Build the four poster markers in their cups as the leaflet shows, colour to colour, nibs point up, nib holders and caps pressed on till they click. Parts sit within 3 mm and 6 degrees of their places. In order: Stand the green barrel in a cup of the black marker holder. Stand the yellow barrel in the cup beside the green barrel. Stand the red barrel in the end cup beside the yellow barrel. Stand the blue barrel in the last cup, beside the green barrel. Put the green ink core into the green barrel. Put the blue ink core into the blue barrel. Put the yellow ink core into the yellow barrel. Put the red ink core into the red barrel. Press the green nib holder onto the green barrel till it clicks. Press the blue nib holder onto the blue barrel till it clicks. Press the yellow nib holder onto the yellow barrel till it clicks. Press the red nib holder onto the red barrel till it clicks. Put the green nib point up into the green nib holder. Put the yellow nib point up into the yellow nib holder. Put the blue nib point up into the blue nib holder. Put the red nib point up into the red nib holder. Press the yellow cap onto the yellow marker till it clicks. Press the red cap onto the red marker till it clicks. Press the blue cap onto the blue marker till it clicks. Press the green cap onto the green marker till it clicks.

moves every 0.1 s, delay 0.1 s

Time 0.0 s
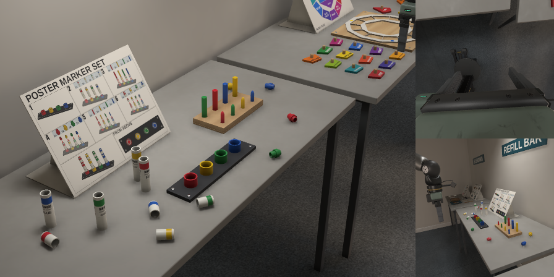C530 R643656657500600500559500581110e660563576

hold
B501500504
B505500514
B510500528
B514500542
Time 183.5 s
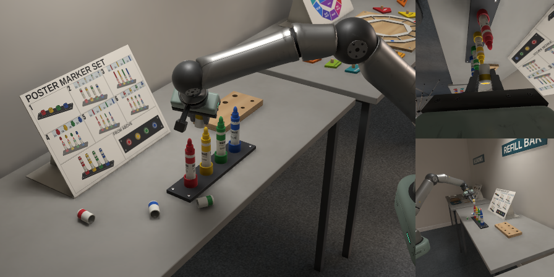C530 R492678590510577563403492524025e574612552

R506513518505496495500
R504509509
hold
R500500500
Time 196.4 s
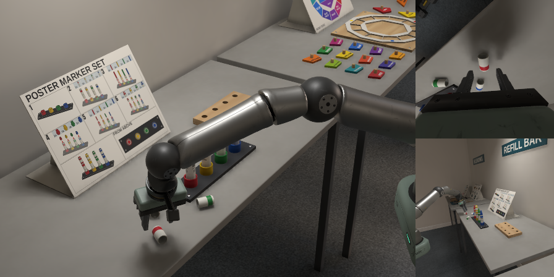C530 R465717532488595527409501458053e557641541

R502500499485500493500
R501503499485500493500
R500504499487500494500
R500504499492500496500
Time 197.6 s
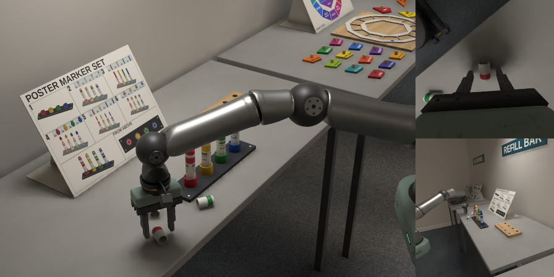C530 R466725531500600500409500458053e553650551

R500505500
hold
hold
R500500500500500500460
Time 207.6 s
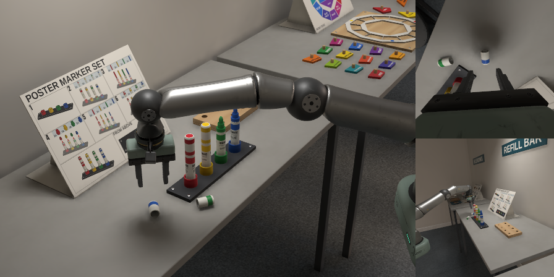C530 R461707557499599511402501482052e552650557

R499526499
R500515499499500500500
R500504500
hold
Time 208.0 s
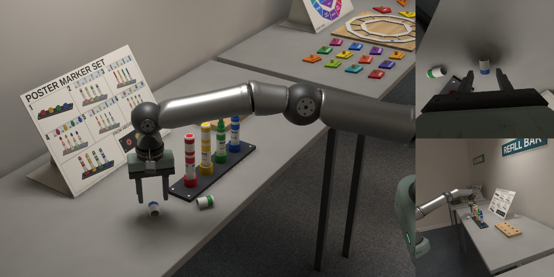C530 R461718556500600500402500482052e551654560

hold
R500509501
R500517501
R500519500
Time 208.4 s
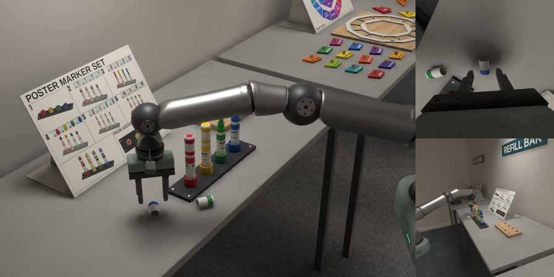C530 R461719556500600500402500482052e551654561

R500516500
R500511500
R500506500
hold
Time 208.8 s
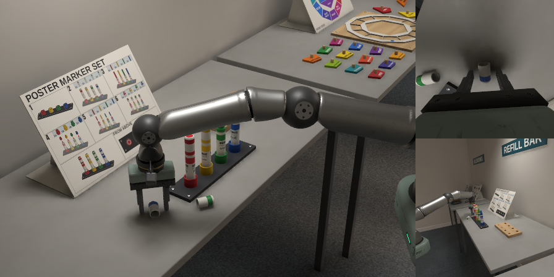C530 R461727556500600500402500482052e551656561

hold
R500499500500500500460
R500499500500500500460
R500500500500500500463
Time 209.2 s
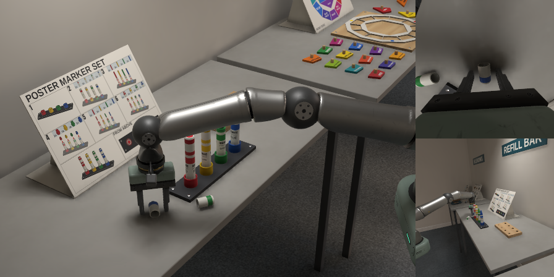C530 R461727556500600500402500482037e551656561

hold
hold
hold
R500486501
R501471502502500500500
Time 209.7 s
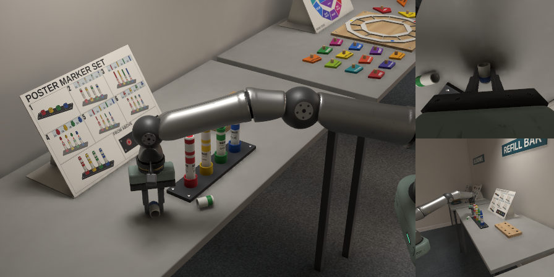C530 R461726556500600500402500482025e551656561

R504459504508500501500
R507454507513499502500
R508451511516499504500
R509453516517500504500
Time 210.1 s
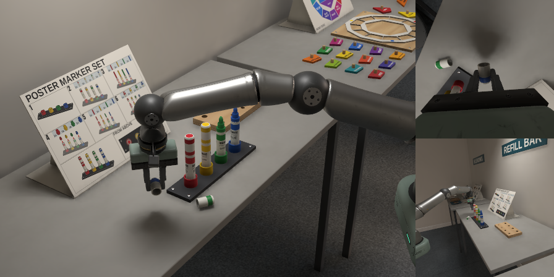C530 R463707559497599514402500481025e554646558

R512456519518500504500
R515458522518500504500
R518460525518500504500
R520463528519500504500
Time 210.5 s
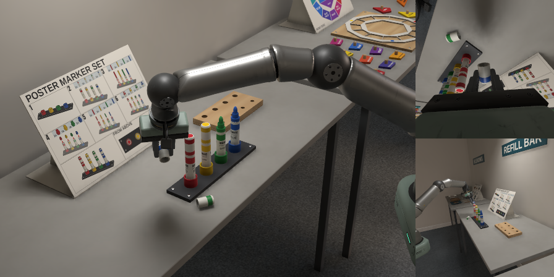C530 R469688568491591541402499481025e562628554

R522466530519499504500e526466497
R522469532518499504500
R524473535518500504500
R525476535518500504500
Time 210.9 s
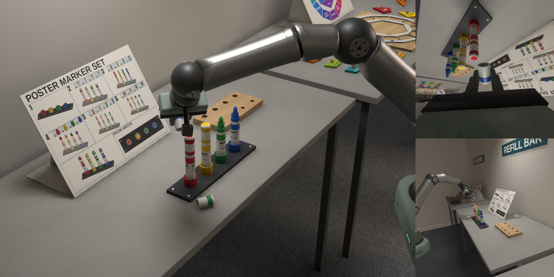C530 R479673582486575565402499480025e574612552

R526478536518500504500
R527481537518500504500
R528486538518500504500
R528489539518500504500
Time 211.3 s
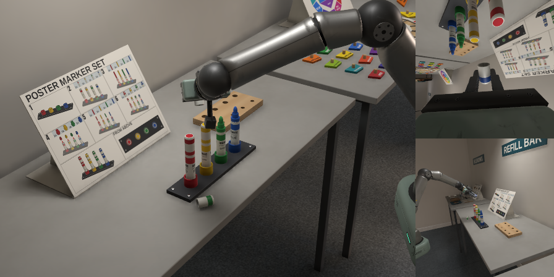C530 R492664598482553583402499479025e586602550

R528494539518500504500
R529499540518500504500
R528507539518500504500
R527515536518500504500
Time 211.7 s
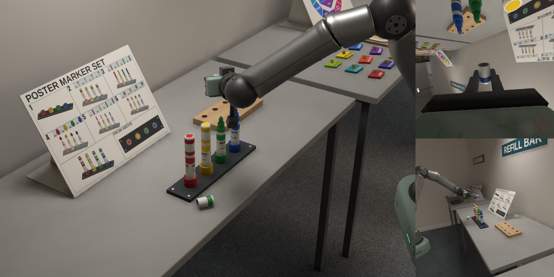C530 R504662614479530593402499478025e593597550

R523526531518500504500
R518534525516500503500
R510534514510500502500
R505528506504500501500
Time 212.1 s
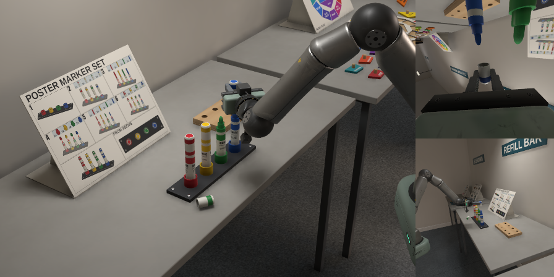C530 R515675628478502597403501478025e584603549

R502516502
hold
hold
R500506500
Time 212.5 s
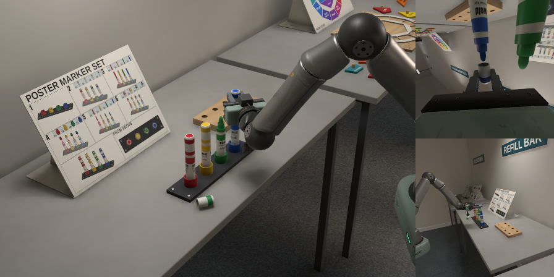C530 R515680629478500598402500478025e578608549

R500512500
R500514500
R500514500
R500511500
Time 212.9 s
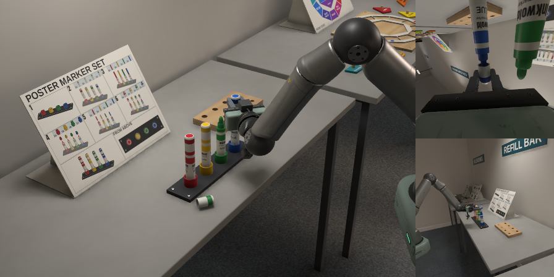C530 R515685629478500598402500478025e576611549

R500509499
R500508499e495505503
R500508500
R500506501
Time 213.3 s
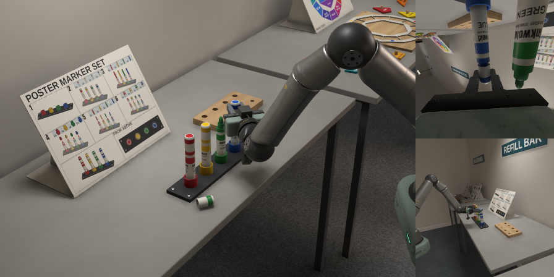C530 R515689629478500598402500478025e573614549

R500502500
hold
hold
R500503500
R500506500
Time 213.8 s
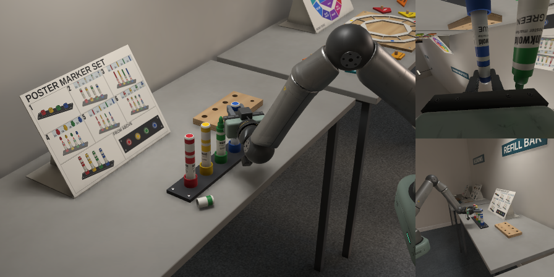C530 R515690629478500598402500478025e572614549

R500509500500500500500
R500510500
R499510500
hold
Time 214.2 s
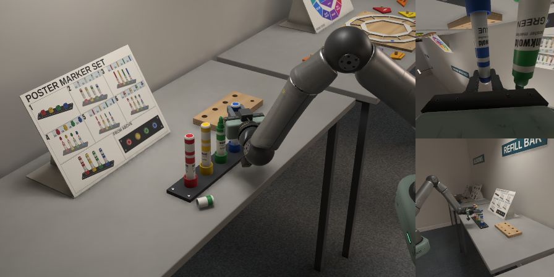C530 R516691629478498598402500478025e571616549

R500505499
R500501499
R500498499
R500495499
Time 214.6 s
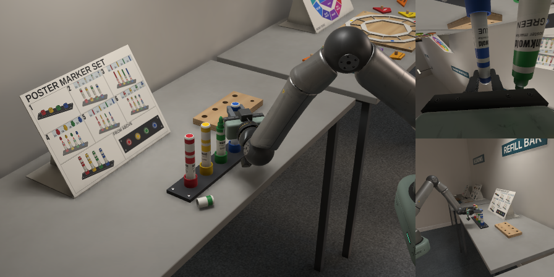C530 R515691629478498598402500478025e571616549

hold
hold
hold
R500502500
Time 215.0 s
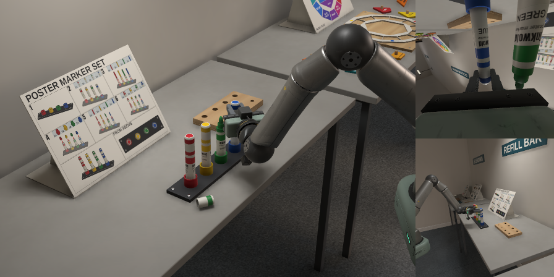C530 R515690629478499598402500478025e572614549

R500504500
hold
R501502500500500500519
hold
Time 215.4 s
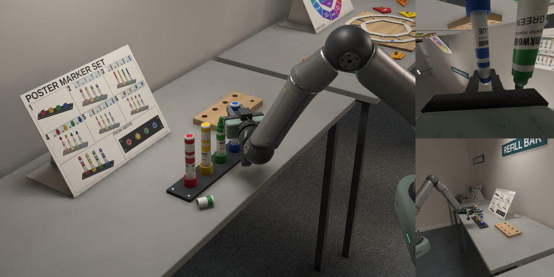C530 R515691629478499598402500478025e572615549

R500500499
hold
R500500500
hold
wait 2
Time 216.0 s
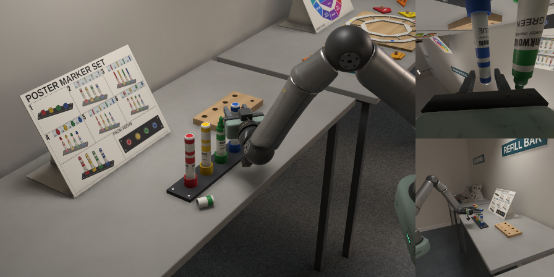C530 R515691629478499598402500478044e572615549

R500487500499501500500
R499474498497502501508
R499469494493505504500
R497471489489508506500
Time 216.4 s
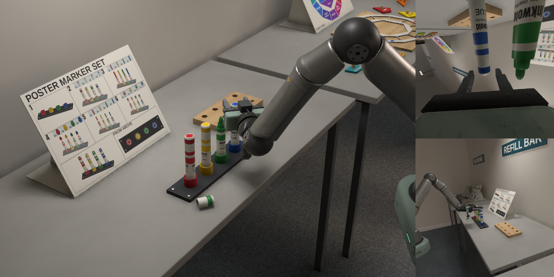C530 R515683628480502598402498480052e576611549

R496476485487510507500
R494483481487510507500
R493489478487510507500
R493494475487510507500
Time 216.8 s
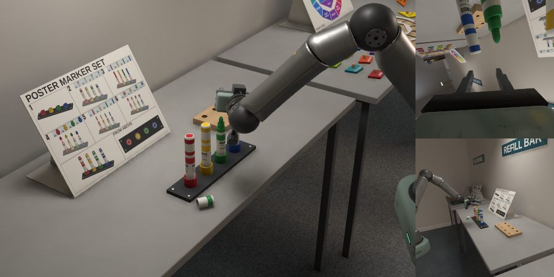C530 R513674621494520598401484497052e584604550

R493499474486510506500
R493503474486510506500
R493506475487510507500
R492508475487510507500
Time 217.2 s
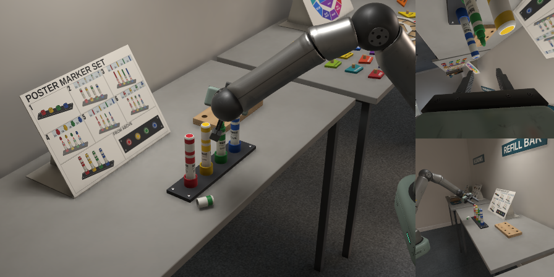C530 R510674609505540591405475516052e584603549

R493509475487510507500
R493510476487510507500
R493512476486510507500
R493513477486509507500
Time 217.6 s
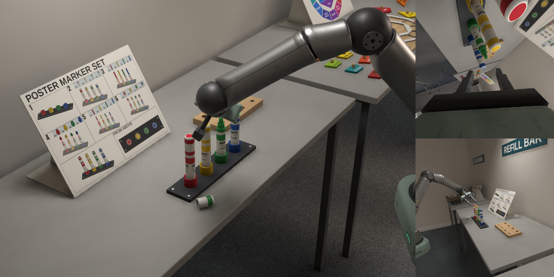C530 R506678598513558580412470536052e581606550

R494514477487510507500
R494515477487510506500
R493516478486510507500
R494516479486510507500
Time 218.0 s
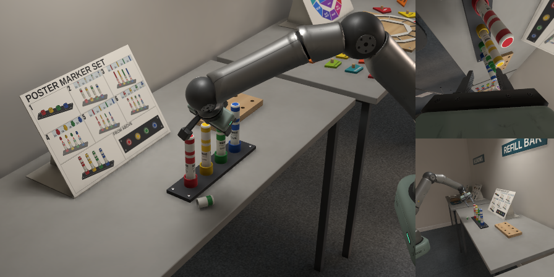C530 R503684589517573566421470553052e578608551

R494517479486510507500
R494518479487510507500
R494518479487509507500
R494519480486509507500
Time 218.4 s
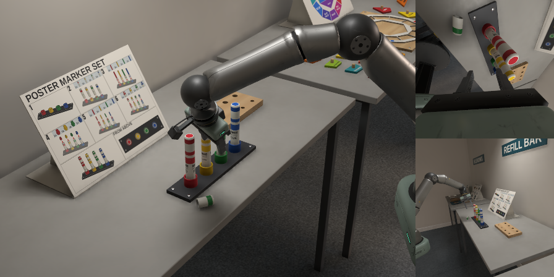C530 R500692578516588545435475572052e576610553

R494520482486510507500
R495521482486510507500
R495521483486510507500
R495522484486510507500
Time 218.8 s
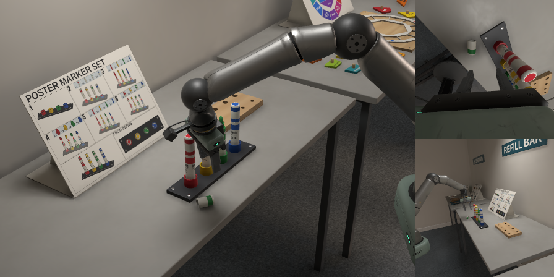C530 R497702570510597523450485585052e575611557

R496525486487510507500
R496526487487509507500
R497526491490506505500
R498524495495504503500
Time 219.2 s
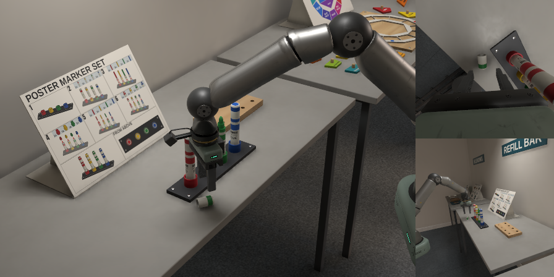C530 R495713564502600503464498593052e575612562

R499514497498502501500
hold
R500500500
hold
R500501500
R500508500
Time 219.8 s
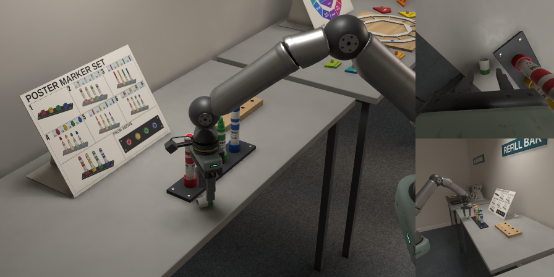C530 R495718563500600500466500594052e573614563

R501516500
R501519500
R500516500
R500511500
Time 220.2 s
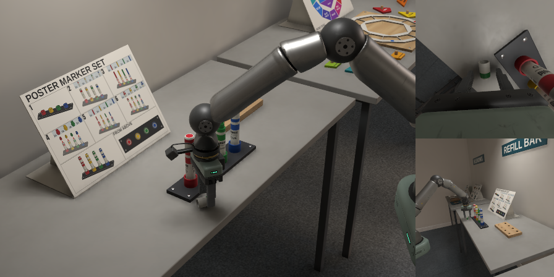C530 R495724563500600500466500594052e571616563

R500505500
R500502500
hold
R500500500500500500460
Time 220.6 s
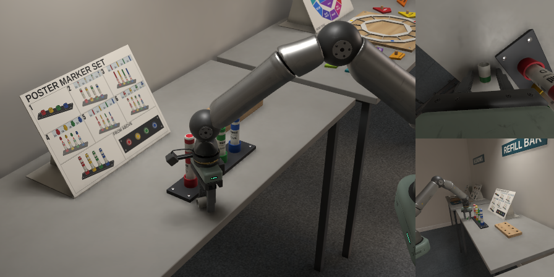C530 R495727563500600500466500594052e570618563

R500500500500500500460
R500500500500500500460
hold
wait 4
R500487501501499499500
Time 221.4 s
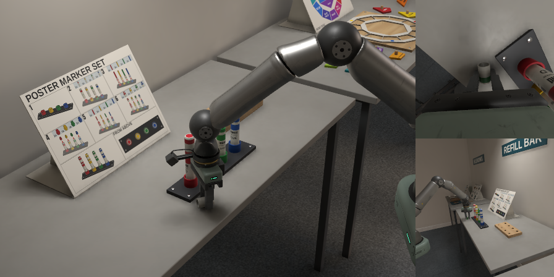C530 R495727563500600500466500594025e570618563

R500474501503497498500
R501470502508494497500
R501472503512491495500
R501475504514490494500
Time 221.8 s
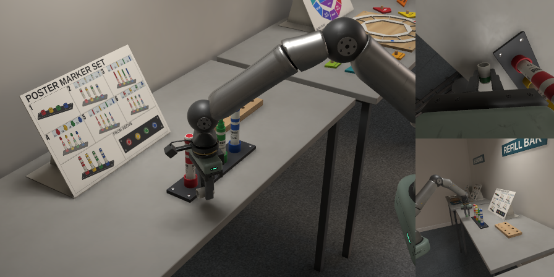C530 R495718563503600506461495592025e572615561

R501477505514490494500
R501478505514489494500
R501477507514489493500
R501478508514489493500
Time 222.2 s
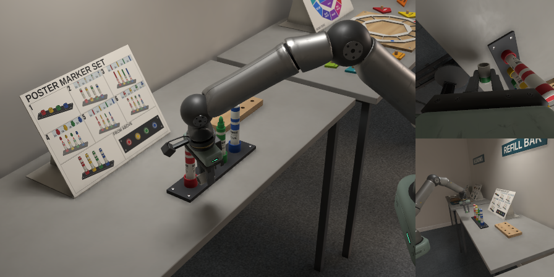C530 R496707565510596528446481582025e572614554

R501479509514490494500
R502479510514490494500
R502479511514489494500
R502480513514489494500
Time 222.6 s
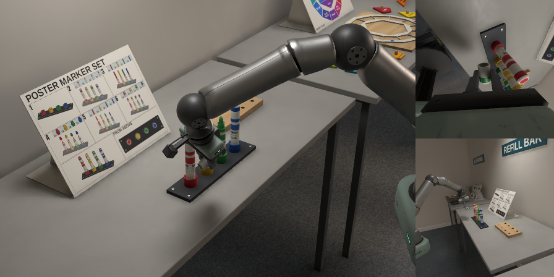C530 R496697569513586549431472567025e573614548

R502481514514490494500
R502482515514490494500
R503483515514489494500
R503483516514489494500
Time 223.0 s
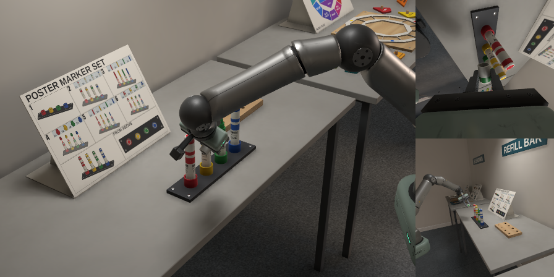C530 R497688576511573568419468548025e575613544

R502484518514489494500
R503486519514489494500
R503487519514490494500
R503488520514490495500
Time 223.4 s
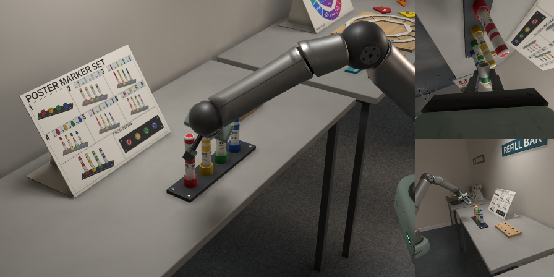C530 R499681583505556583409468526025e578610542

R503490521514489494500
R504491521514489494500
R503493521514489494500
R504494522514490494500e504496503
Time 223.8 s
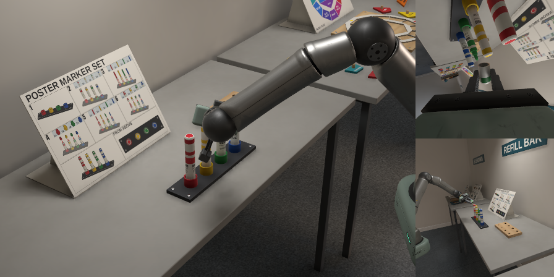C530 R501677593494537593403474504025e581607540

R504496522513490494500
R503498523513489494500
R503499522514489494500
R504503522514490495500
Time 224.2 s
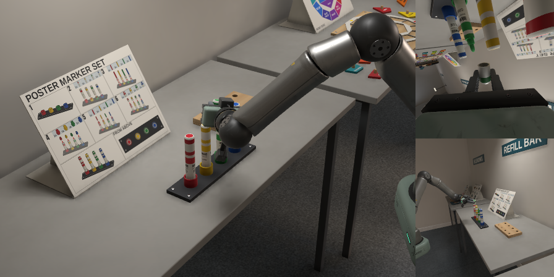C530 R502675603481518597402485484025e582606541

R504506522513490495500
R503512519510492496500
R503516515506495497500
R501511508503498498500
